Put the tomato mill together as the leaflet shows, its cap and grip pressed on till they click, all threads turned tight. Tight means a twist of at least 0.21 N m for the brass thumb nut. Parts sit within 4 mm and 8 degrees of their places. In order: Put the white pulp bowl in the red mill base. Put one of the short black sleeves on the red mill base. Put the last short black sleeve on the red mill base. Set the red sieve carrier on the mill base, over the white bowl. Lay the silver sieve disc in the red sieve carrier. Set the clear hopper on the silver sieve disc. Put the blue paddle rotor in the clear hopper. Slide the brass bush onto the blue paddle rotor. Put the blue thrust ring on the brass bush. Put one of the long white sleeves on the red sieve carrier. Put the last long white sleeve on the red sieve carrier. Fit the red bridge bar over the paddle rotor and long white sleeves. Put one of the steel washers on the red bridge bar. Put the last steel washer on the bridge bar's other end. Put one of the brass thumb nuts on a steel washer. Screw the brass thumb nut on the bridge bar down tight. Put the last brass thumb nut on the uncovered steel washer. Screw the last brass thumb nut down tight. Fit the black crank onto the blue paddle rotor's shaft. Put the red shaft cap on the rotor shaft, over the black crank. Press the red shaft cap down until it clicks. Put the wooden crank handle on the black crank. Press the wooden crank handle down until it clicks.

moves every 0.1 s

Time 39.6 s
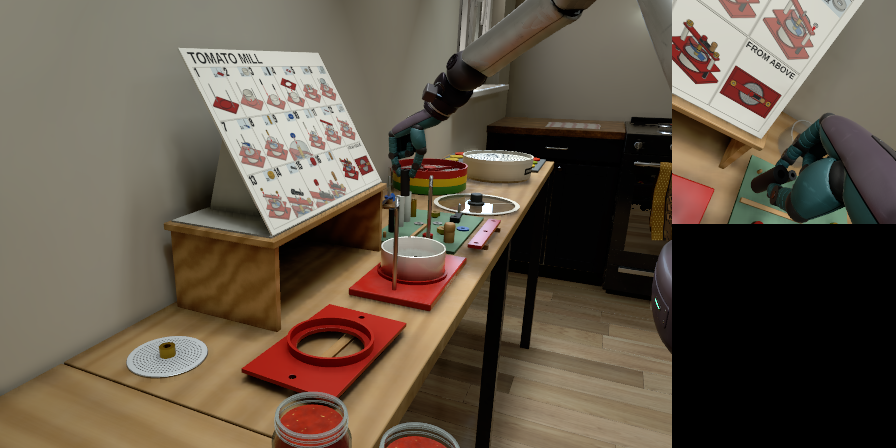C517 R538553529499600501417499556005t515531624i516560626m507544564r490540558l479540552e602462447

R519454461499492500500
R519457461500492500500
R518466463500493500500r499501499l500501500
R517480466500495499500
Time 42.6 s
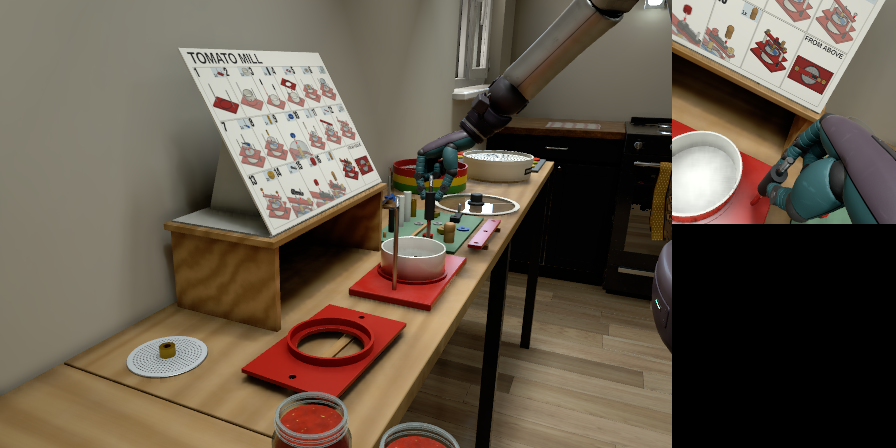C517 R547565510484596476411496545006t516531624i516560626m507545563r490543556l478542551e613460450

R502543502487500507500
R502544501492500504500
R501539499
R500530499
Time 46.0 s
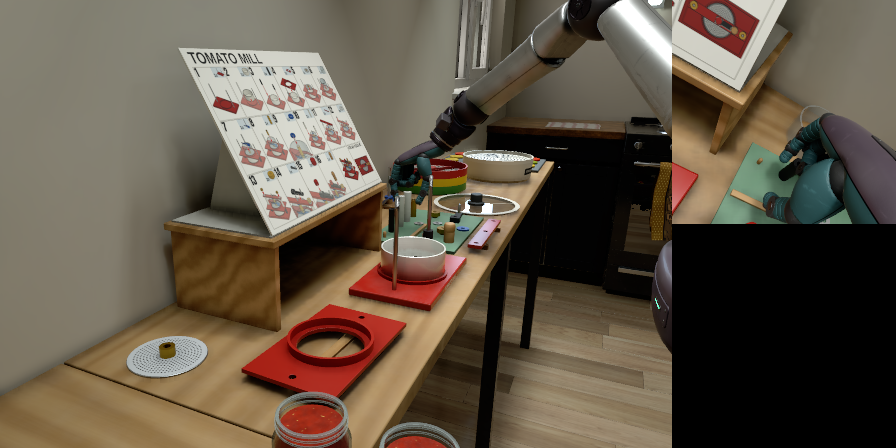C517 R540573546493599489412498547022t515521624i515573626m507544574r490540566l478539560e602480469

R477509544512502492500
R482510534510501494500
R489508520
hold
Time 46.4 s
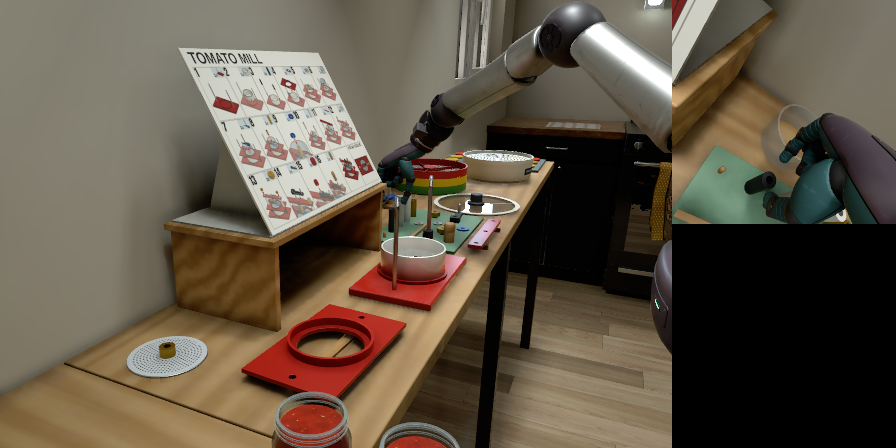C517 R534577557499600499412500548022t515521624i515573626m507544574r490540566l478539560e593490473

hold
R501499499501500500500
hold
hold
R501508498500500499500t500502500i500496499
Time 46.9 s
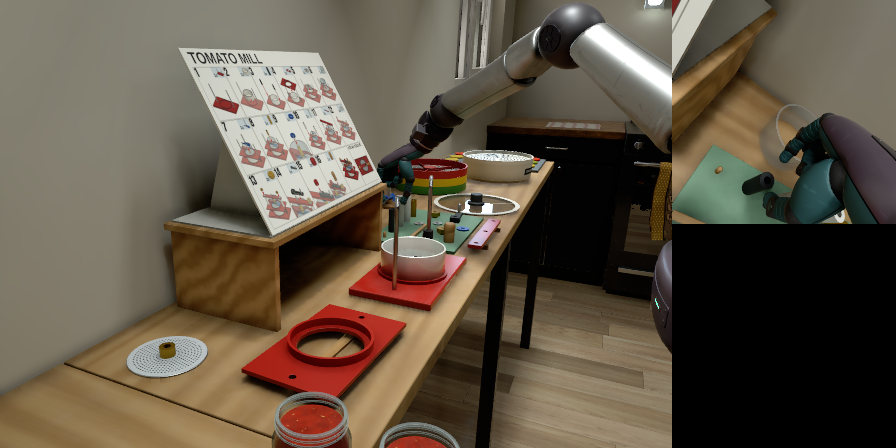C517 R534577558499600500412499548022t515521624i515573626m507544574r490540566l478539560e593490473

R501516498t500508499i501490498m500500498r500500498l501500498
R501521498t500503500i500496499m499500500r500500499l501500500e494510503
R501519499t499499501i499503501r500499500
R501511499r500500501l500500501
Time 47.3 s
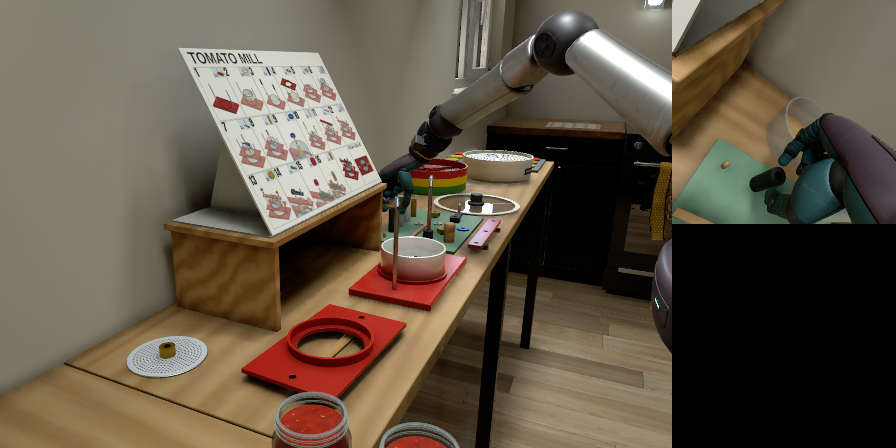C517 R534583557500600500412500548018t515524624i515569625m506544574r490540566l479539559e592493474

Rm500500501
Rt500499500i500501500
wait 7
Rt500506500i500495500
hold
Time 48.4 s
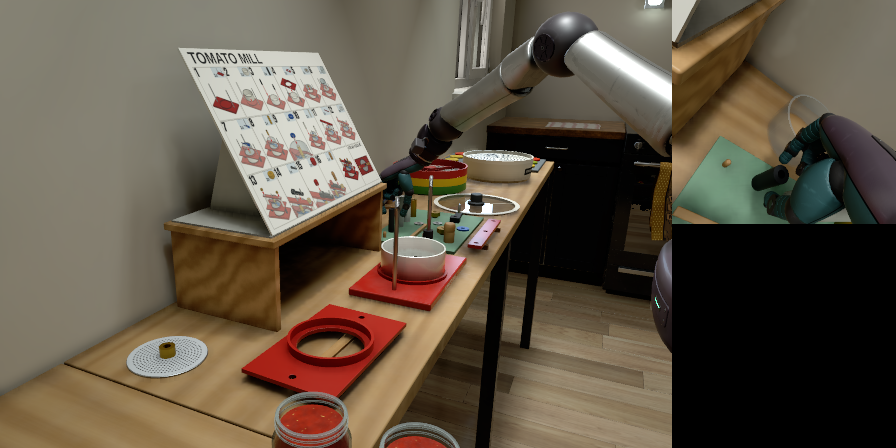C517 R534584557500600500412500548019t515523625i515570626m506543574r490540566l479539560e592494474

R500499499t500506500i500494500
Rt500505500i500494500
Rt500505500i500494500
Rt500505500i500494500
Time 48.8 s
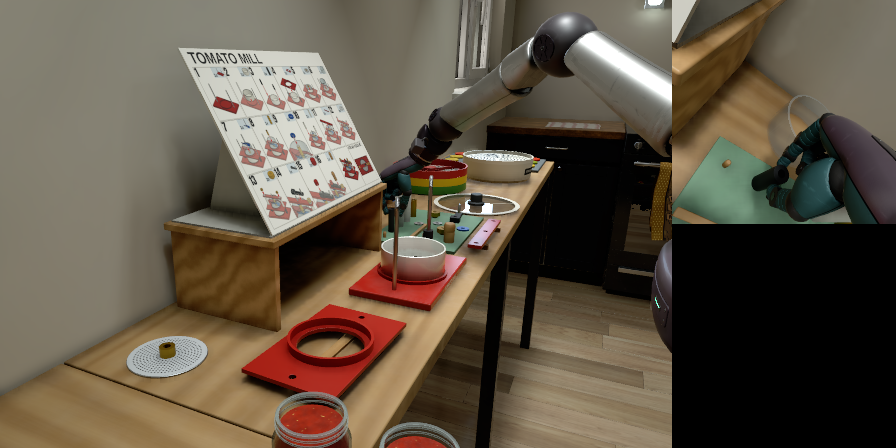C517 R534584557500600500412500548008t515530625i515563626m506543574r490540566l479539560e592494474

Rt500501500i500497500
Rt501505498i501494498m500500499r500500499
Rt501509497i502491497m500500497r500500497l500500497
Rt501513496i502489496l501500497
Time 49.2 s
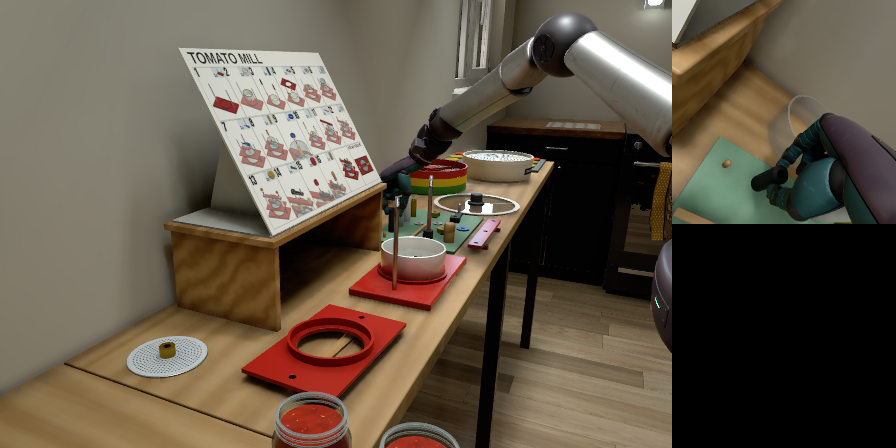C517 R534584557500600500412500548006t515531624i516561626m506544573r490540565l479539559e592494474

R501490497m500500497r500500497
R502474493t501513496i501489496m500500497r500500497l501501498
R503459482m500500497l500500498
R506453467m500500497r500500497l500500498
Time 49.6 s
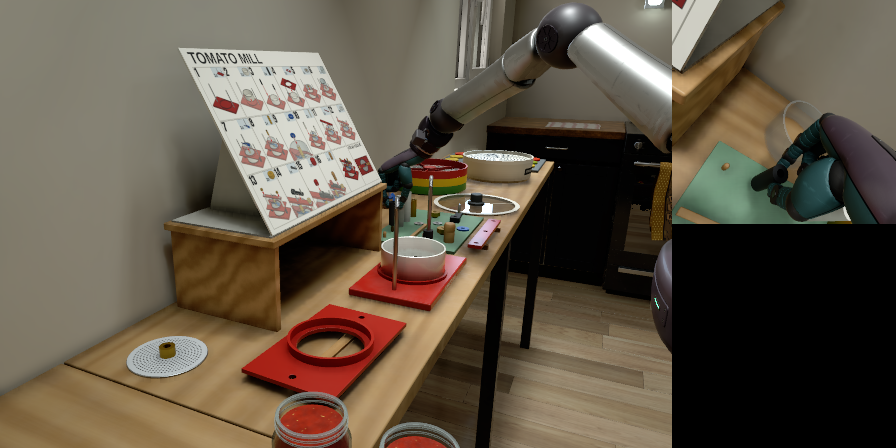C517 R534578556500600500412500548005t515532624i516560625m506544569r490540561l479540555e592489471

R507453454m500500497r500500497l500500498
R508456446i502488496m500500497l500501498
R508459443m500500497r500501497l500501498
R507461442500499500500m500500497l500501498
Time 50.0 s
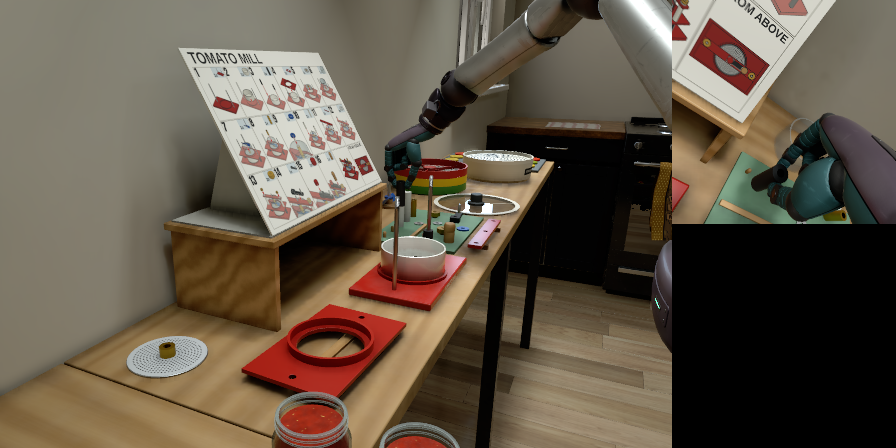C517 R537562539500600501412500548005t515532624i516560625m506544566r491540558l479540553e597471457

R504463440
R499466439m500501498r499501499l500501499
R494470438499499499500
R490473438
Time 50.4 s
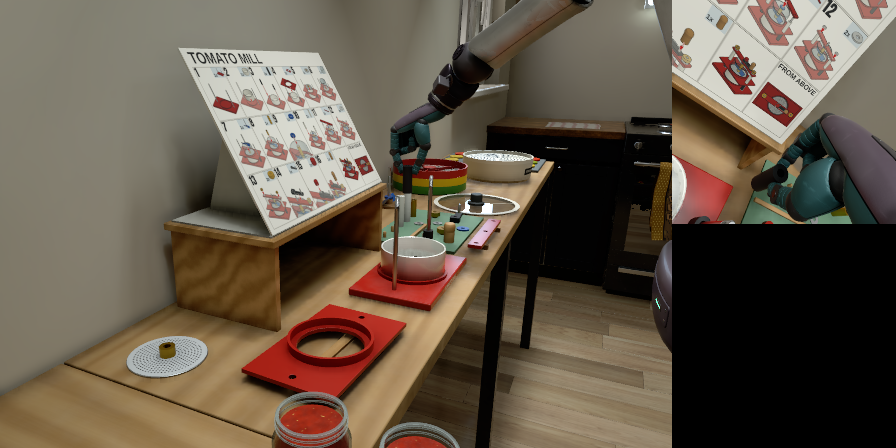C517 R537551519500600501412499547005t515532624i516560625m506545563r490542556l478542551e602458441

R488475437r500502499
R487476436500499500500
R487477435
R487478435
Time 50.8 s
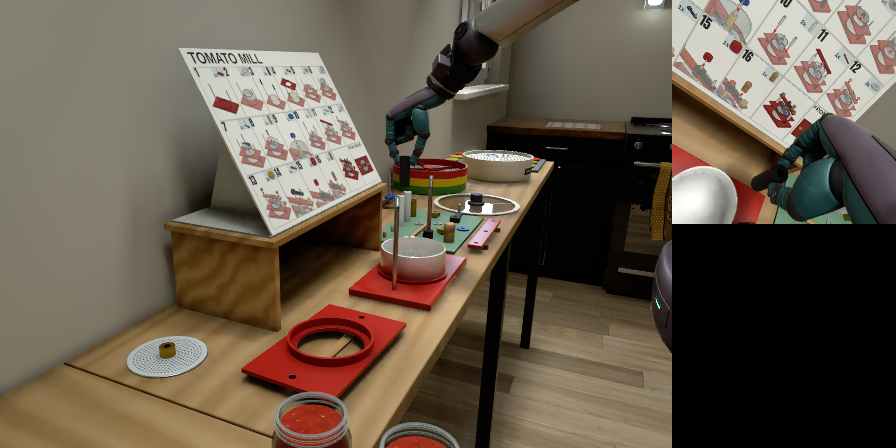C517 R532542497500600501411500547005t515532624i516560625m506545563r490543556l478542551e607451425

R487480436
R487482437499499500500
R488487442
R491495451
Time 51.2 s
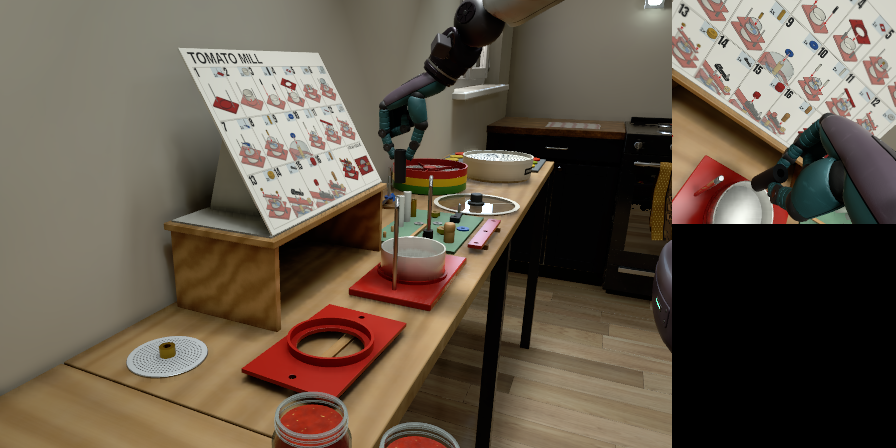C517 R527536475500600501411500546005t515532624i516560625m506545563r490543556l478542551e614448413

R494501465
R497503481
hold
hold
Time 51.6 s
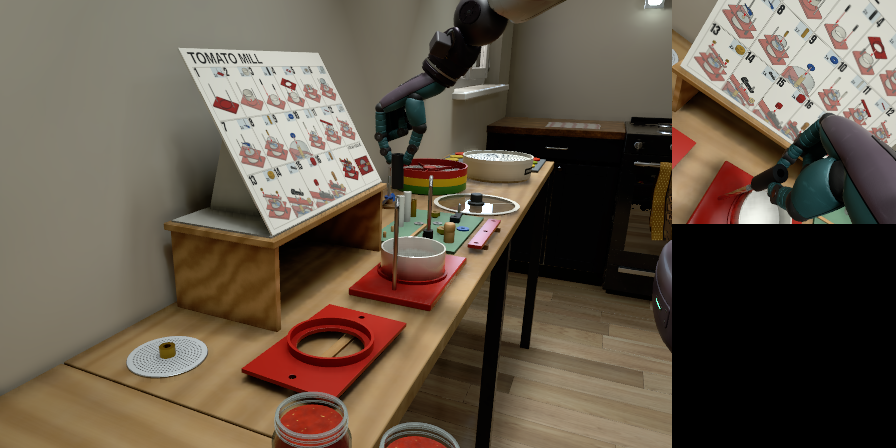C517 R525537466500600500411500546005t515532624i516560625m506545563r490543556l478542551e617447411

hold
R501499500
hold
R502500500
R503503501500499501500
R504505502499500502500
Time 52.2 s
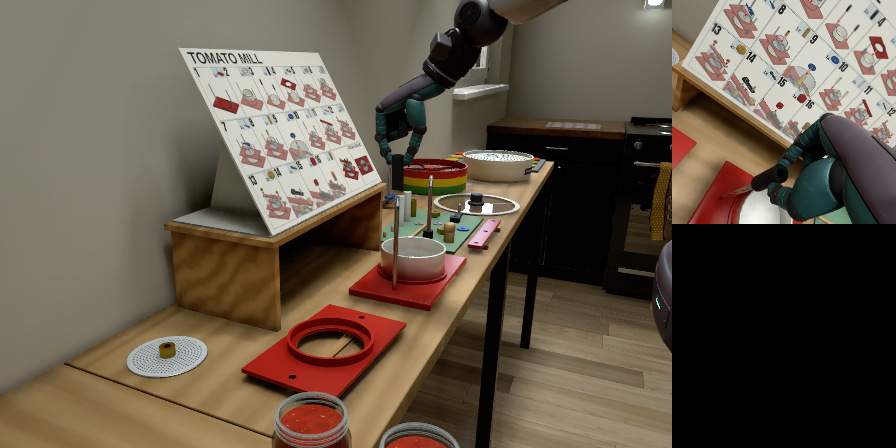C517 R525537466500600500411500545005t515532624i516560625m506545563r490543556l478542551e617447411

R504506503499500503500
R503506502
R502506501
R502506500
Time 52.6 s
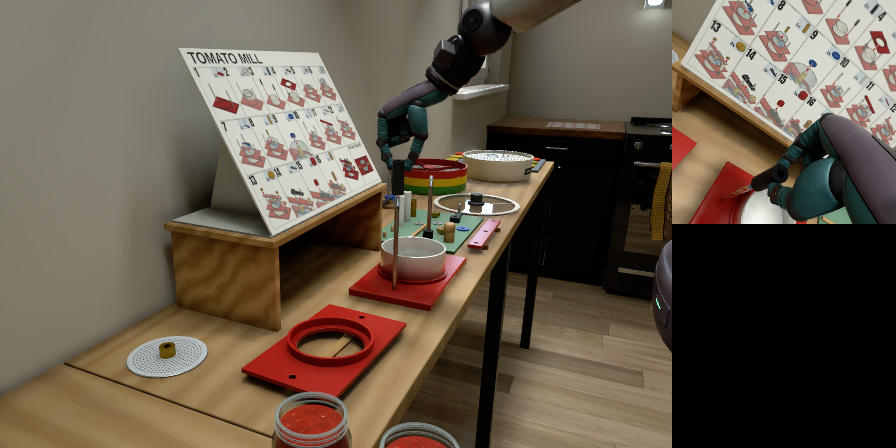C517 R526540467498600499411498545005t515532624i516560625m506545563r490543556l478542551e616447412

R502506500
R502506500
hold
hold
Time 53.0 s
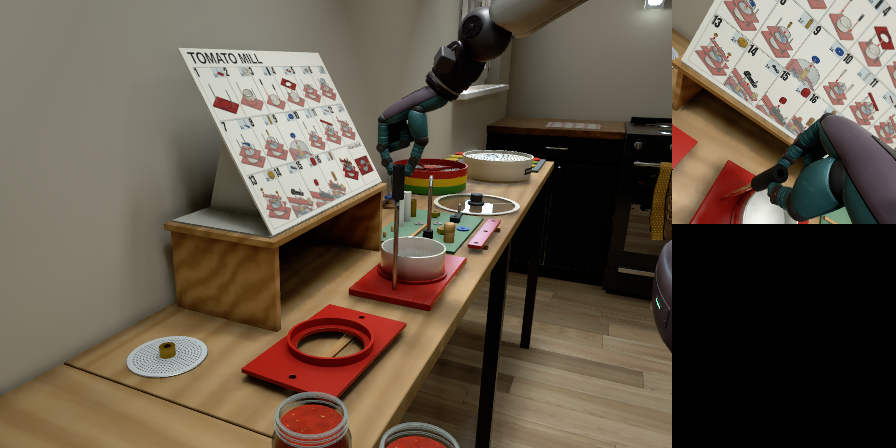C517 R526542467498600499411498545005t515532624i516560625m506545563r490543556l478542551e616447412

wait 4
R501500501
hold
hold
hold
R502514500
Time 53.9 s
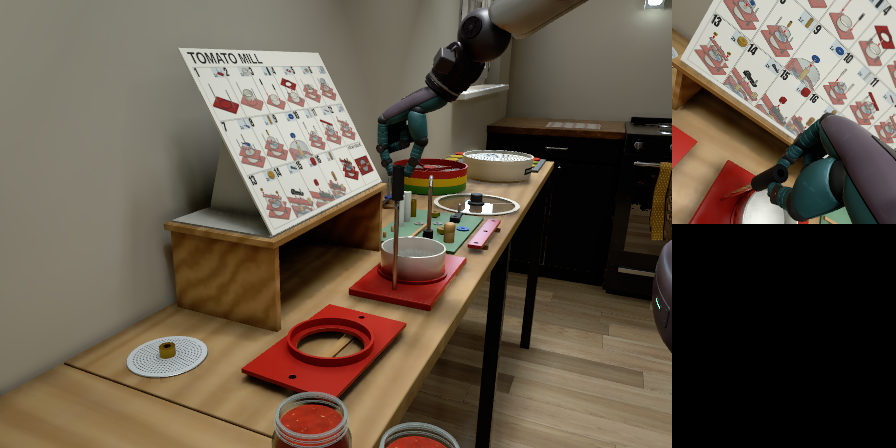C517 R526542467498600499411498545005t515532624i516560625m506545563r490543556l478542551e615447412

R502529500498500501500
R502541501493500503500
R502543503489500506500
R503541504484500508500e488511543
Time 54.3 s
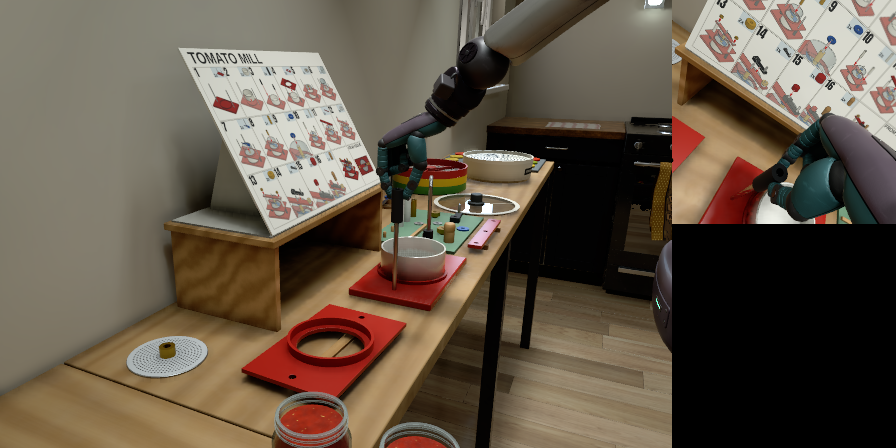C517 R526554467495600493411499545005t515533624i516560625m506545563r490543556l478542551e611449419

R504537504482500510500
R503537504482500510500
R503539504483500510500
R502542503487500507500
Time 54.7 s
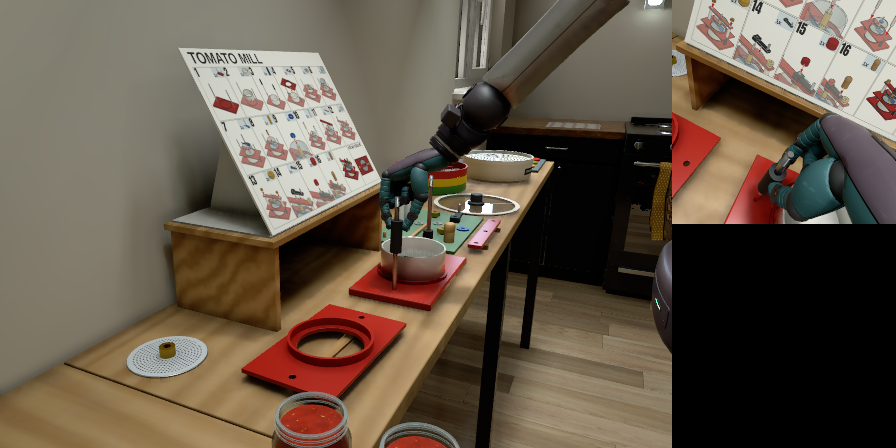C517 R526567468485595473411499546005t515533624i516560625m506545563r490543556l478542551e608454436

R502543502492500505500
R501538500
R502530500
R501518499
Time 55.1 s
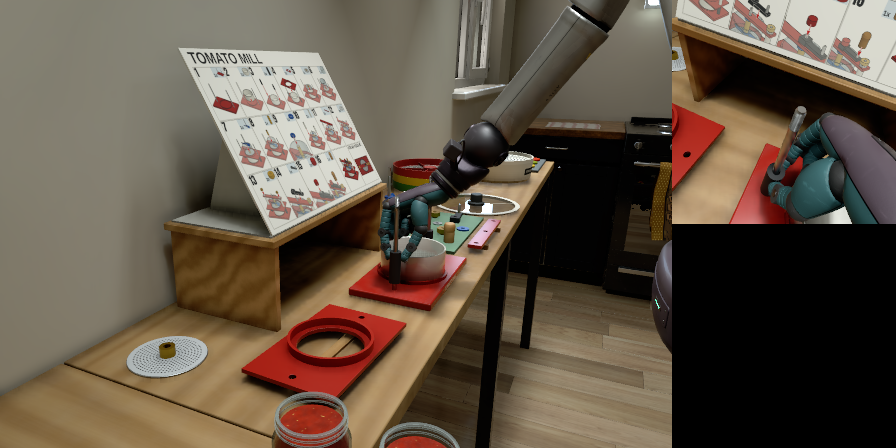C517 R526580468481592466411498546004t515533624i516560625m506545563r490543556l478542551e607462452

hold
hold
hold
hold
Rt501506498i501494498
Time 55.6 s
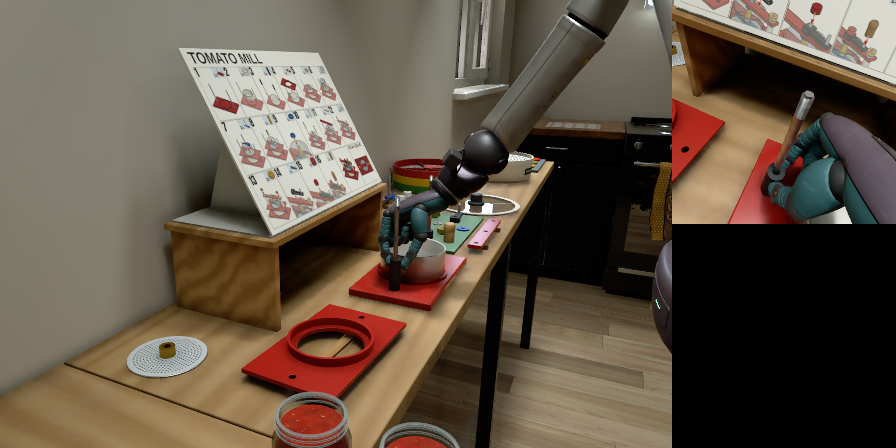C517 R526583468481592466411498546004t515533624i516560625m506545563r490543556l478542551e607464454

Rt501500500i500499500
Rt500498500i500502500
Rt500496500i500504500
Rt500490500i500511500m500500502r500499502l500499501
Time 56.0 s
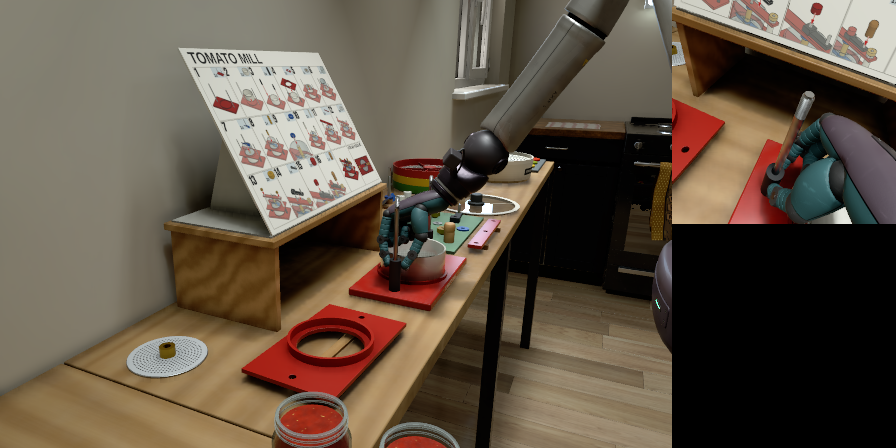C517 R526583468481592466411498546009t515530624i516563625m506545563r490543556l478542551e607464453

Rm500501504r500496503l500500503
Rm500499506r500499505l500499503
Rm500500506r500499503l501497504
Rm500499505r500501505l501498505
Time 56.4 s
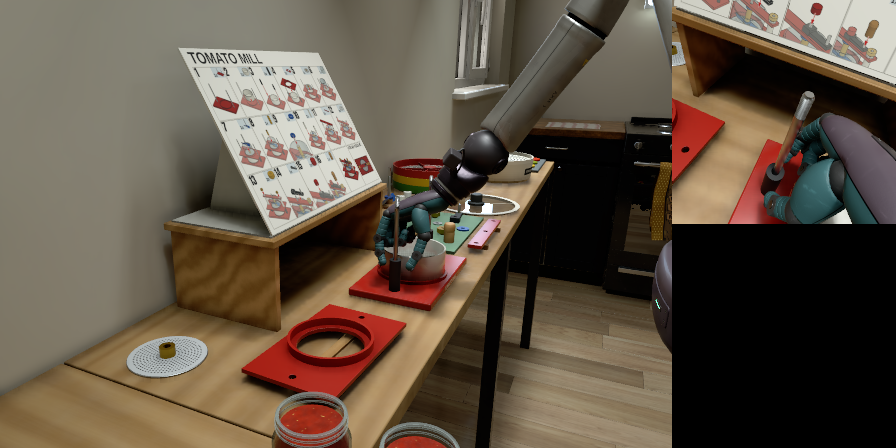C517 R526582468481592466411498546021t515522624i515572625m506545570r490541561l478539555e607464453

Rm500499505
R501492500r500501503
R501477500m500500502r500500502l500500502
R501462499502500499500m500500501
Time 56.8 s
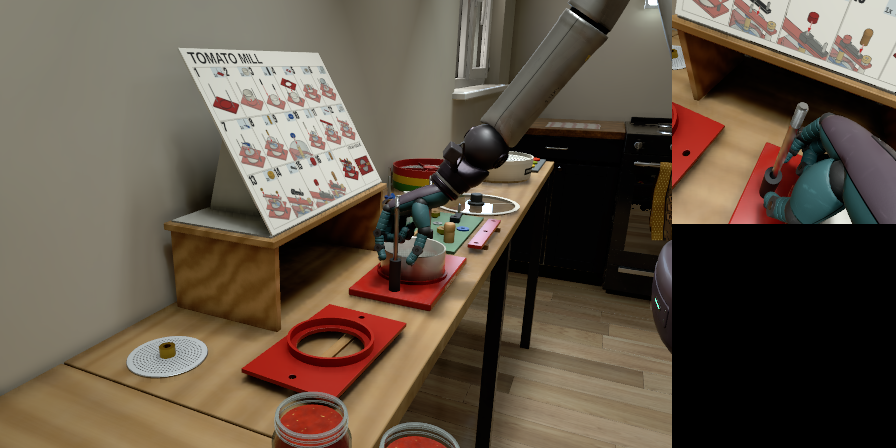C517 R526578468481592466411498546021t515521624i516572625m506544574r490541565l479539559e607462451

R501451498506500497500r500499501
R500450497510500495500r500499501
R499456497514500492500
R499462496517500491500
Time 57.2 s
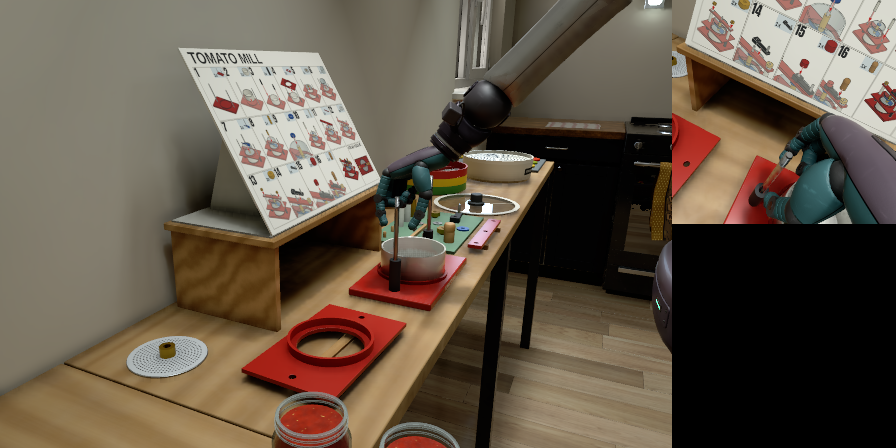C517 R526563467487597478411499545021t515521624i516572625m506543574r490540566l478539560e609453434

R499466496518500491500
R499466497517501492500
R499466498514501494500
R500472499510501496500
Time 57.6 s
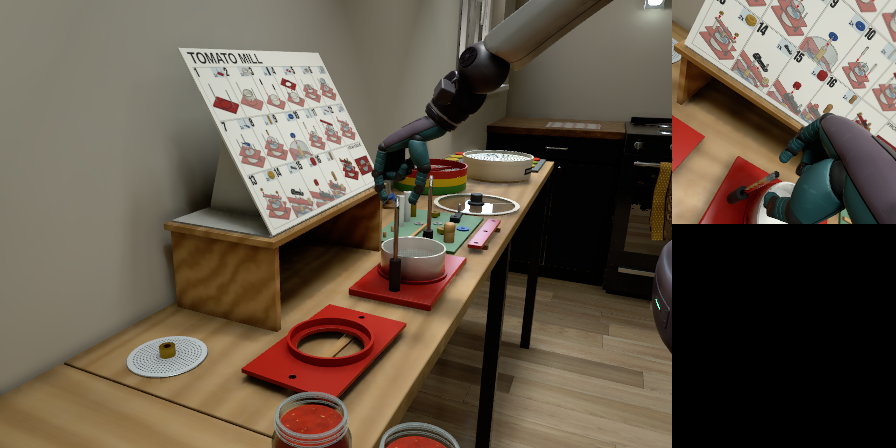C517 R526552467496600496411498545021t515521624i516572625m506543574r490540566l478539560e611449418

R501483499
hold
hold
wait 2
Rt500498501i499503500m500500501
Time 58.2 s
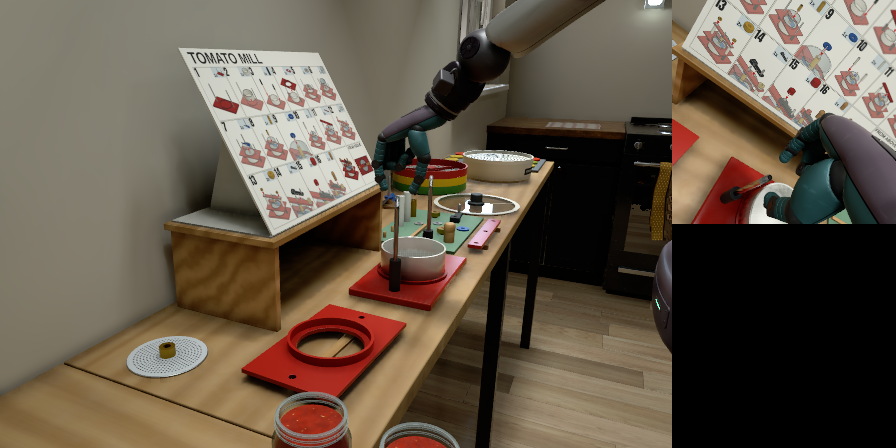C517 R526549467497600500411498546021t515521624i516572625m506543574r490540566l478539560e612448414

Rt500485502i500518499m499503509r500499505l501500501
Rt499465498i501538493m498527535r498509529l501500515
Rt500453487i502544487m497565538r495543547l497521540
Rt500459482i505536485m499579521r495575536l492563538
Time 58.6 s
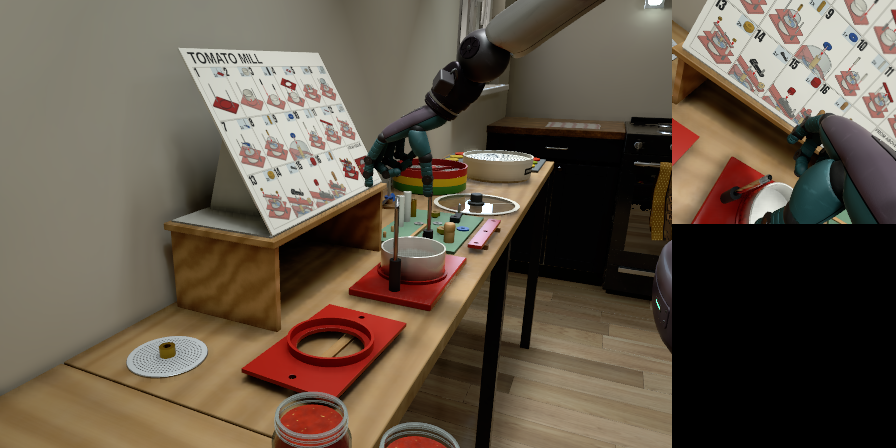C517 R526549467497600499411498546085t514488623i516608620m504569610r488550597l479540579e612448414

Rt500475483i504522487m500556500r497574511l489583507
Rt500490491i504510493m501527493r502549491l491562484
Rm500510495r503522491l498528480
Ri501501499r502510495
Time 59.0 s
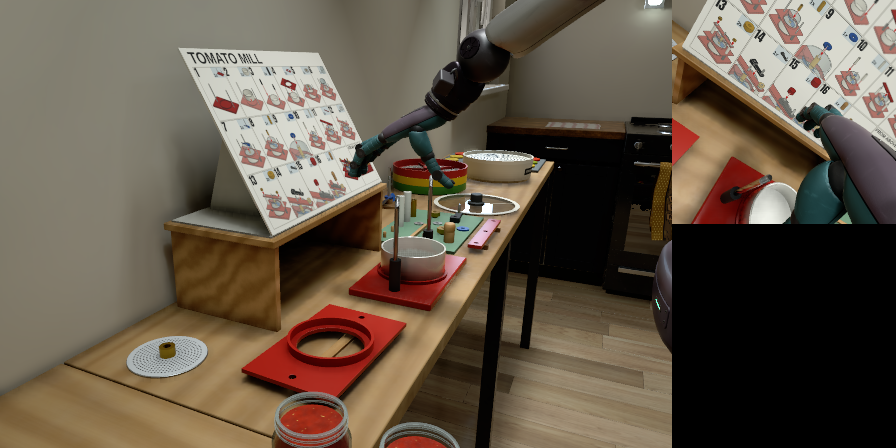C517 R526549467497600499411498546096t515464607i521629607m504628609r487627607l467622587e612448414

R498503493t501508507i500489509m500489509r500491509l504492508
R493510481500501499500t500512509i500488510m500489510l503491510
R487519466500502499500t500511509i500489509m500489509r500491506l502491509
R482524456500503499500t500507505r500496502l501497503
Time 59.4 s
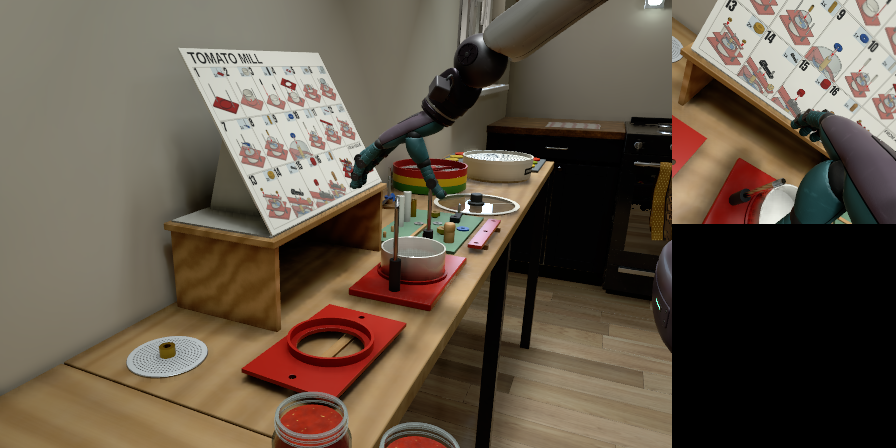C517 R524552462498600499412499547096t515474615i521618617m504619618r487619615l471615594e610449413

R480528450500504500500t500501501i500498501m500498500
R479529449500505500500t500494496m500499500
R479530448500505500500t500498498
R477529449501505499500t500501500
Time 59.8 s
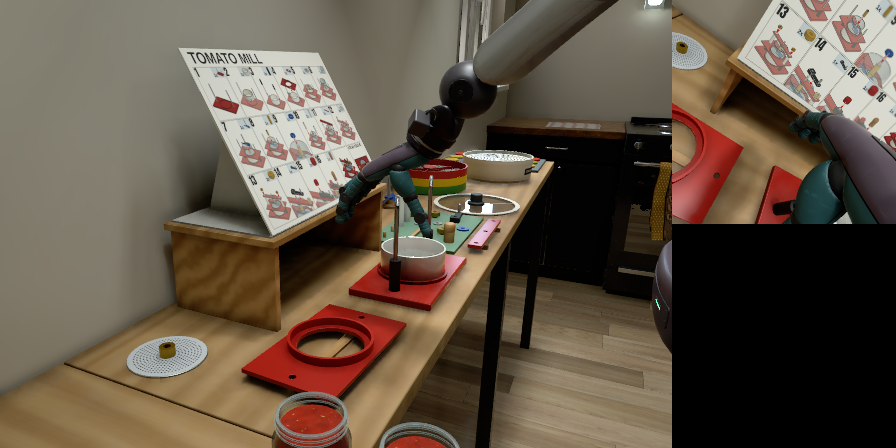C517 R516562445499600499414499551096t515473615i521616618m504617619r487618615l472614595e600451403

R476529450501505499500t500504502
R474529451500505500500t500505503i500498501m500499501
R473530453500505500500t500512505i500492504m500496502
R471531456500504500500t500501501i500501500m500501500
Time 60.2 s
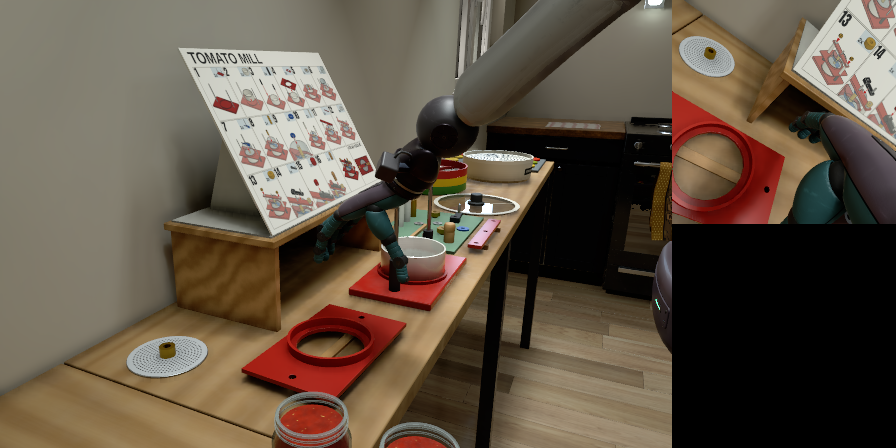C517 R507572428500600500417500556096t515480618i521614619m504615620r487618615l472614595e588459385

R473530463500504499500t500497499i500502499m500502499
R476528473i500504498
R484521484500502500500
R492512493
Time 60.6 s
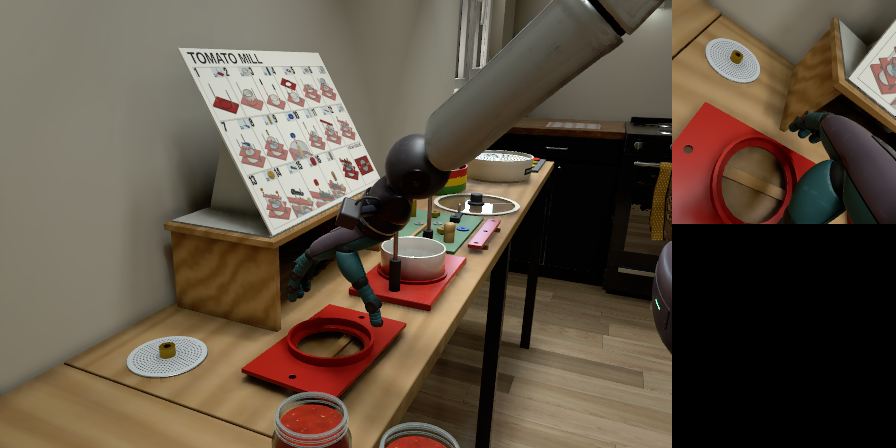C517 R498582418501600500420501559096t515478618i521616618m504617619r487618615l472614595e579470373

R498504497
hold
hold
hold
R501510501
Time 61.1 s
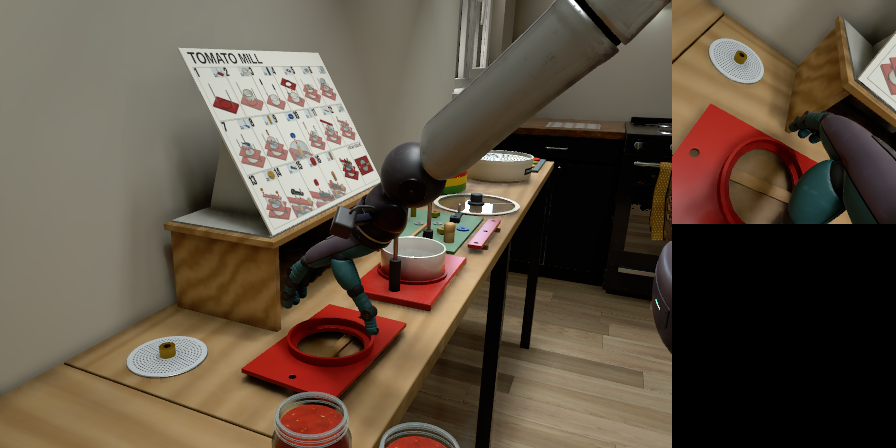C517 R497583417500600500420500560096t515477618i521616618m504617619r487618615l472614595e578471372

R500521502500500501500
R500527502
R500524501
R501515501
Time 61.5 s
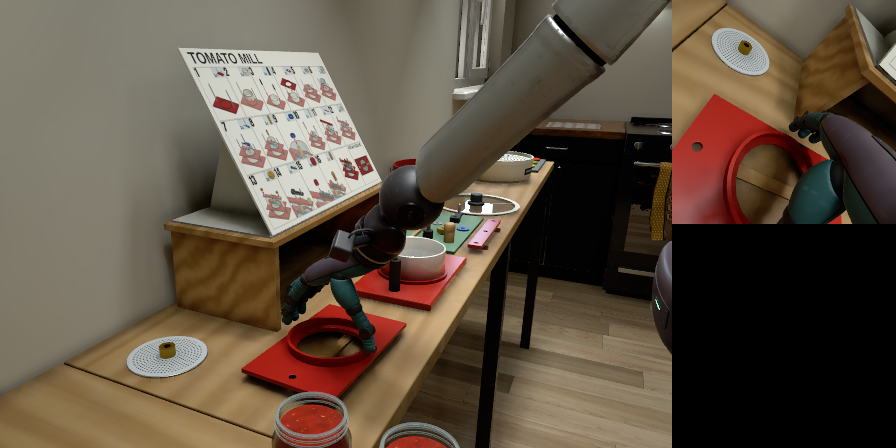C517 R497591417500600500420500560096t515477618i521616618m504617619r487618615l472614595e573475372

R502507500
hold
hold
Rt500505503i500494504m500494504r500494504l500494504
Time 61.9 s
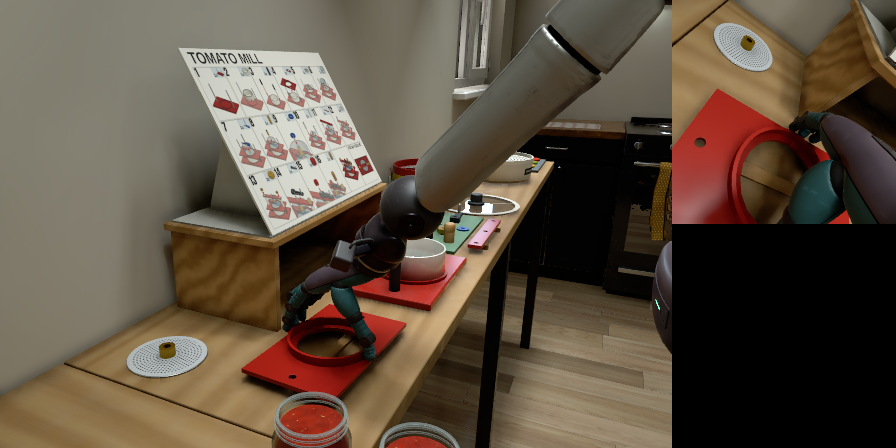C517 R497593417500600500420500560096t515477618i521616618m504617619r487617615l472614595e572476372

Rt500512506i500488506m500488506r500488506l500489508
Rt500510505i500492505m500494503r500494504l500494505
Rt500508501i500499499m500500498l500499500
Rt500516504i499496500m500501498
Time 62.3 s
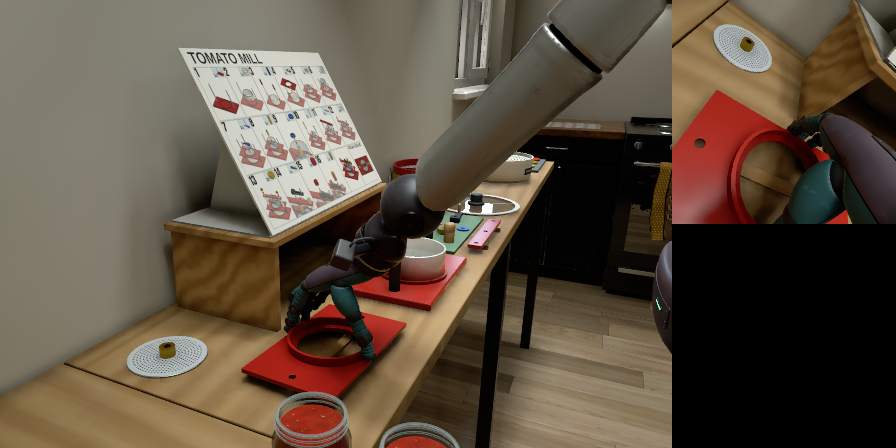C517 R497593417499600500420499560096t515480619i521613621m504614621r487610620l472605602e572476372

Rt500520504i499492501m500498499
Rt500517504i499491503m500495501
Rt500517504i499488504m500491502r500497501l499502499
Rt500515504i499487505m500490503r500494502
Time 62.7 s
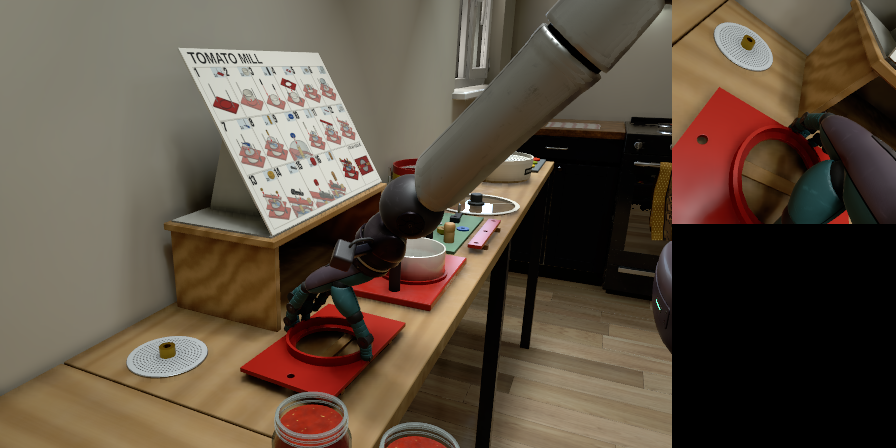C517 R497593417500600500420500560096t515484620i521613619m504616620r487610620l472605602e572476372

hold
Rr501496501
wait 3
R502499500t498517504m500492502r500498501
R502498500
R501496500
R501495501
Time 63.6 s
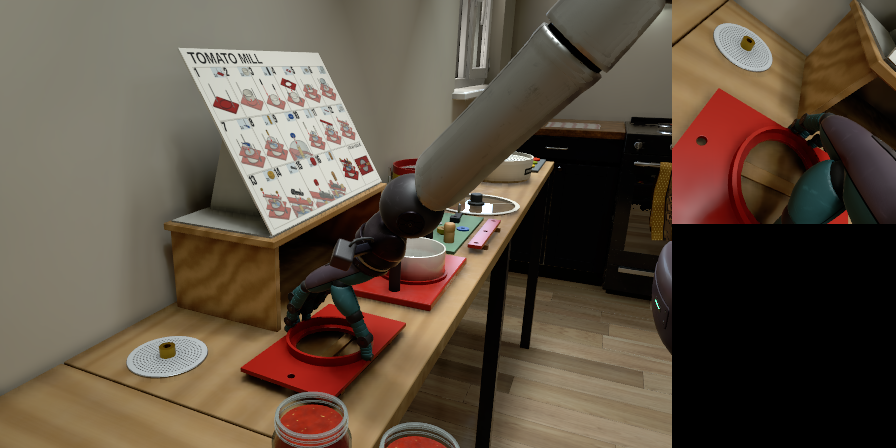C517 R497593417500600500420500560096t515483620i521613620m504615621r487609621l472606601e572476372

R501493501
R501491501
R501491500
R501493500
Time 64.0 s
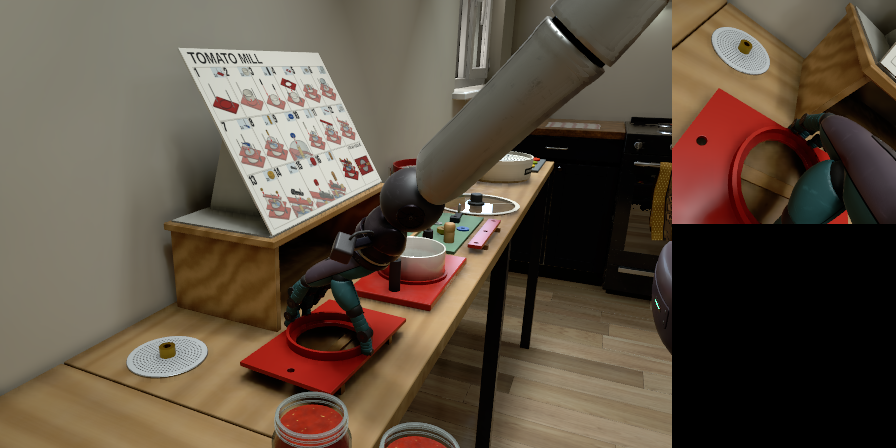C517 R497591417500600500420500560096t515483620i521613620m504615621r487609621l472606601e574475372

R501494500
Rt498515504m501492502r501498500
hold
hold
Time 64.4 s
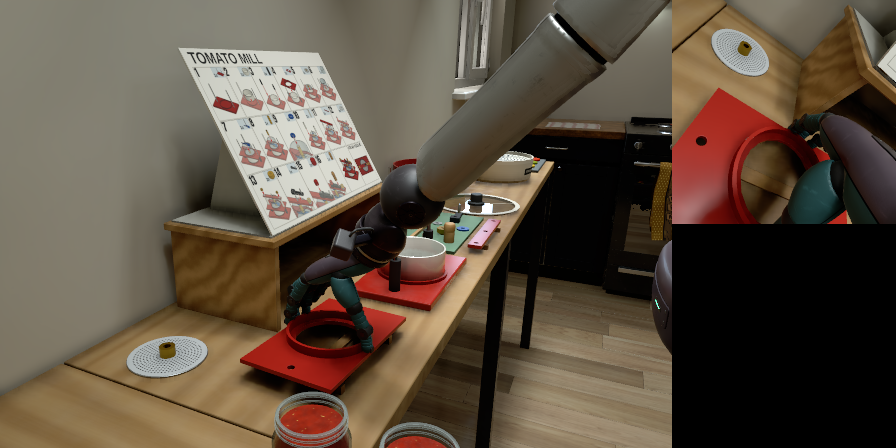C517 R497590417500600500420500560096t515482620i521612620m504614621r487609620l472606601e574474372

R505482502
R508464505
R513447509
R517441514
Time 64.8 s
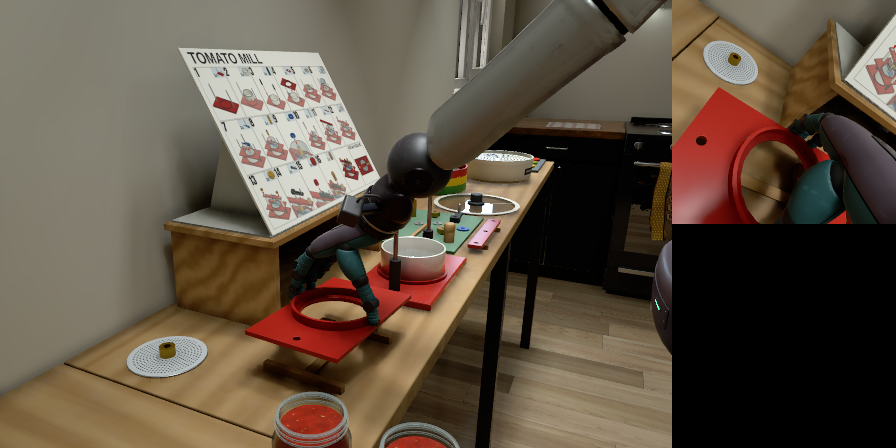C517 R500578419499600500420499560096t515482620i521612620m504614621r487609620l472606601e580469374

R518438518500499500500e540469514
R517438521e540471516
R517438522e540473519
R517438524500499500500e540476522
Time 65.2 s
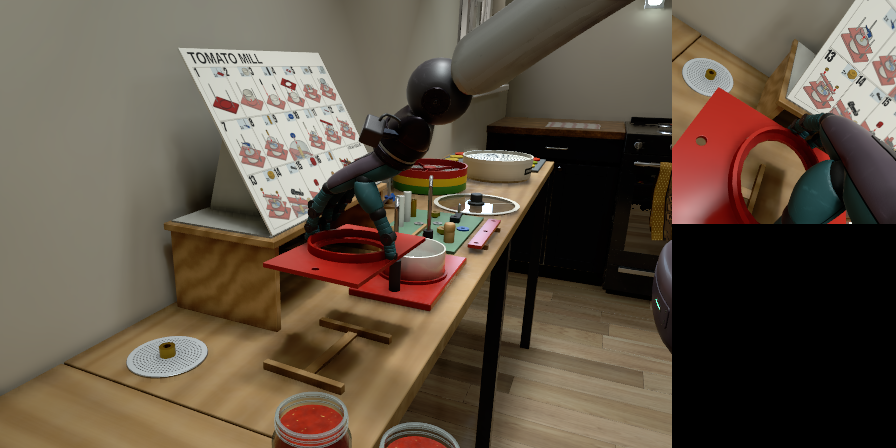C517 R505558426499600500419499559096t515482620i521612620m504614621r487609620l471606601e594458379

R517439526e540478525
R518442530500499500500
R521449536
R524458544500499500500
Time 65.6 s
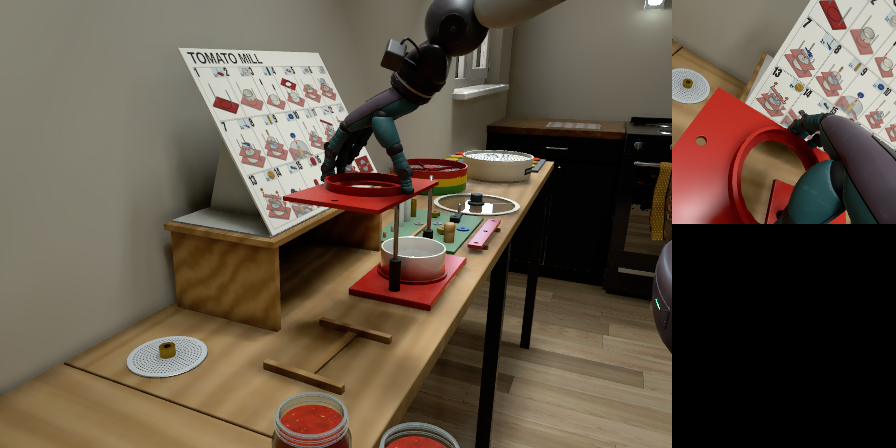C517 R511539436499600500419499558096t515482620i521612620m504614621r487609620l471606601e608451388

R527472551
R528485556500498500500
R529497559
R529504560
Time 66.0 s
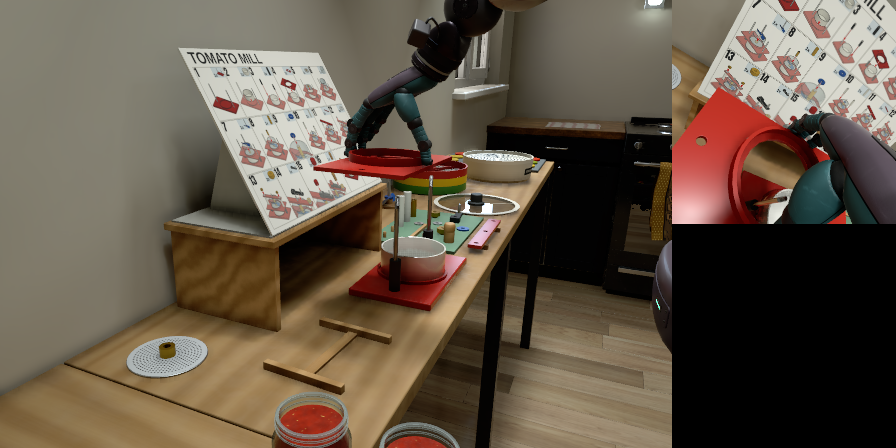C517 R520534455499600500418500557096t515482620i521612620m505614621r487609620l471606601e614448398

R529509560501499500500t499515503i500488504m500492501
R529512559
R529515557501499500500
R527517554
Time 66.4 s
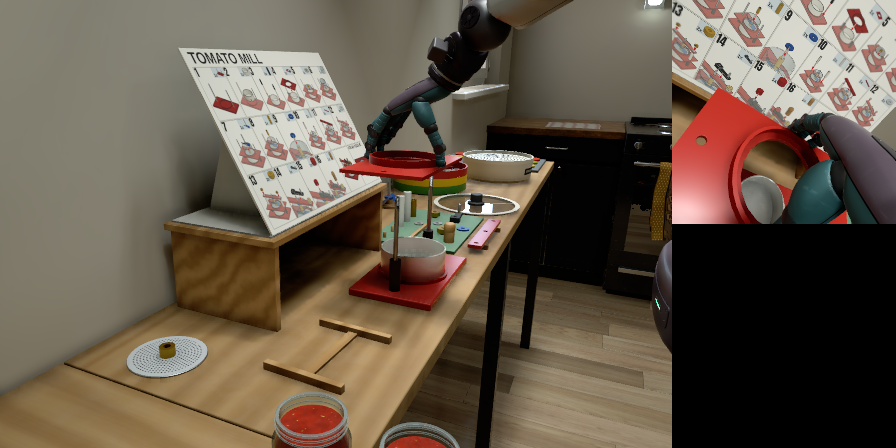C517 R530539475500600500417500556096t515483620i522613620m505615621r487609620l471606601e610448404

R523519545
R518519535
R512513520
R506506510
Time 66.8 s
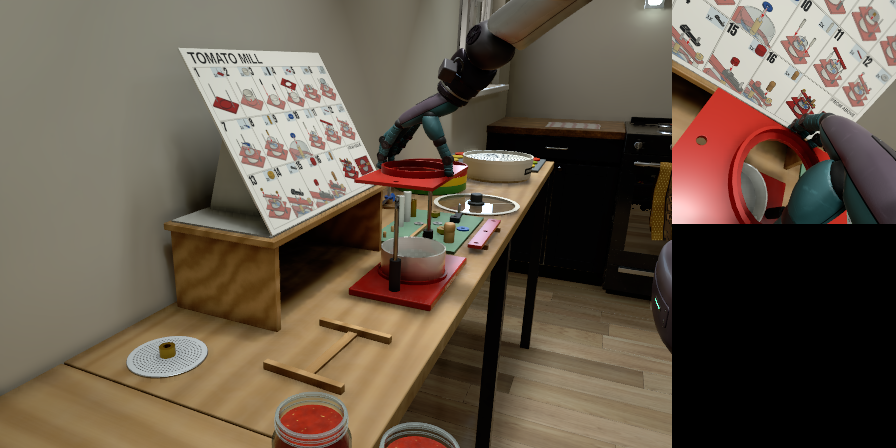C517 R535546486499600500417499556096t515483620i522613620m505615621r487609620l471606601e605450411

R503500502500499500500t498513503i499486504m499491502r500497501
hold
hold
hold
R501500500501500500500
